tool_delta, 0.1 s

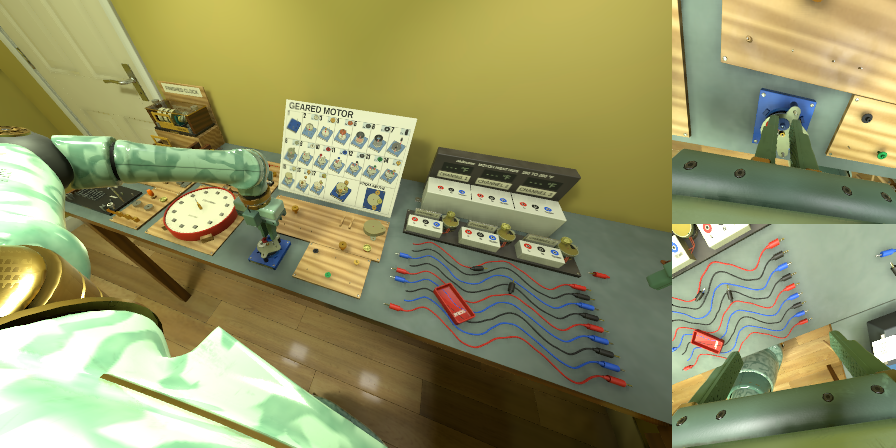R 526 298 128, 0 100 0, 87 0 -49, 110. L -184 475 392, 0 100 0, 94 0 -34, 15. Base. Camera 530, 0 74 67, 100 0 0

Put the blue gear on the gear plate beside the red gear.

R500500500 L500501497500500500505 B500500500
